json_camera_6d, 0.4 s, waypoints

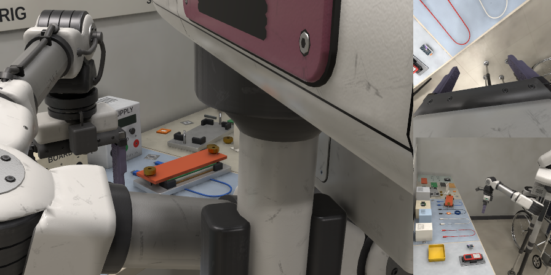R -182 77 762, -2 92 40, 85 -20 49, 110. Base. Camera 524, -1 -94 -33
{"arm": {"position": [-0.182, 0.077, 0.762], "rotation": [-0.530, -0.344, 0.775, 0.848, -0.195, 0.493], "gripper": 0.110}, "base": [0.000, 0.000, 0.000]}

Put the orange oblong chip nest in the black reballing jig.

{"arm": {"position": [-0.182, 0.077, 0.763], "rotation": [-0.530, -0.344, 0.775, 0.848, -0.194, 0.493], "gripper": 0.110}, "base": [0.037, -0.032, 0.061]}
